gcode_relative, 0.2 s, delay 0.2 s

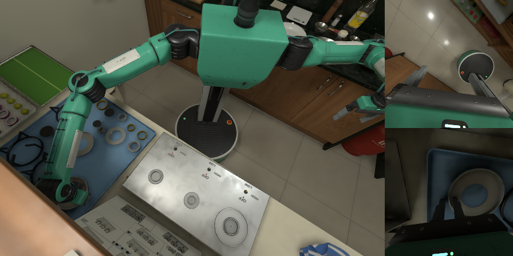R 671 -590 21, 0 -1 -100, -23 -97 0, 20. L 312 504 245, 0 0 -100, 0 -100 0, 110. Base. Camera 726 -186 833, -46 4 -89, -6 100 7

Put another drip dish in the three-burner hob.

T1 G91 G1 X-0.2 Y0.7 Z0.0 A0.0 B0.0 C0.0 S0.3
